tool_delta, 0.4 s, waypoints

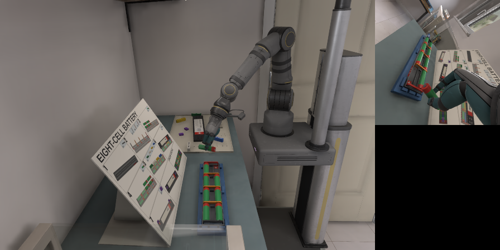R 50 440 784, -26 96 5, -49 -8 -87, 6, tips 11 25 105, 13 50 106, 6 38 55. Base. Camera 1389, -2 41 91, 100 6 0

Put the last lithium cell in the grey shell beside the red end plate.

R505506498490503460494t501508498i502491497m500500499 B500500500
